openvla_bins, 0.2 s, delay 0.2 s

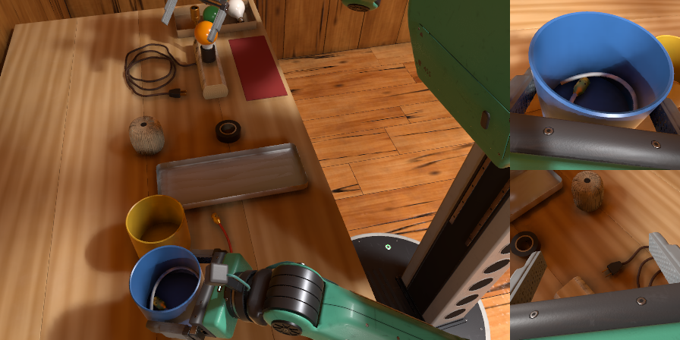R -155 -333 1000, -39 92 5, -91 -39 16, 110. L -130 187 664, -87 8 49, 26 -75 60, 106. Camera 737, -1 -65 -76

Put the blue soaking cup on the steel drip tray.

128 128 128 128 128 128 255 143 120 133 139 149 116 178
